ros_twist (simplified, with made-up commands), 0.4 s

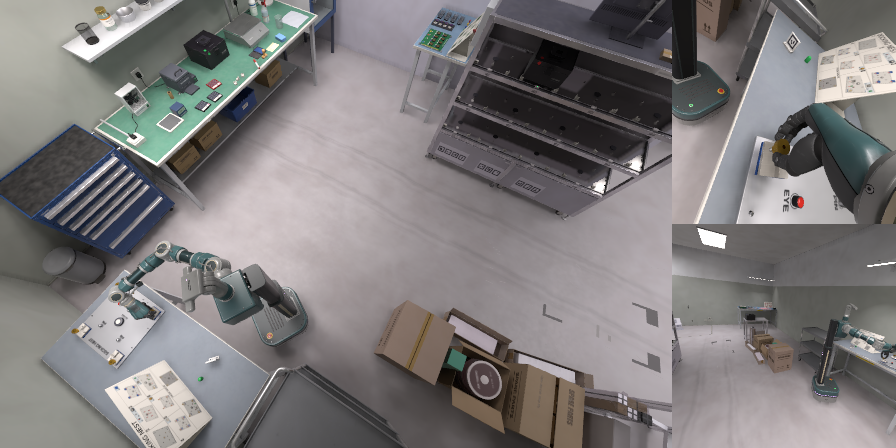R 551 -241 925, -1 0 -100, -26 96 0, 18, tips 14 28 124, 24 59 126, 6 63 125, -10 43 56, -22 42 51. Base. Camera -263 452 2585, -21 -36 -91, -87 49 1

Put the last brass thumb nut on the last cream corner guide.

twist: {linear: {x: -0.001, y: 0.000, z: -0.003}, angular: {x: 0.02, y: -0.10, z: 0.00}}
gripper: {position: 0.003}
thumb: {thumb_x: 0.000, thumb_y: 0.000, thumb_z: 0.000}
index: {index_x: 0.000, index_y: 0.000, index_z: 0.000}
middle: {middle_x: 0.000, middle_y: 0.000, middle_z: 0.000}
ring: {ring_x: 0.000, ring_y: 0.000, ring_z: 0.000}
little: {little_x: 0.000, little_y: 0.000, little_z: 0.000}
cmd_vel: {linear: {x: 0.000, y: 0.000}, angular: {z: 0.000}}
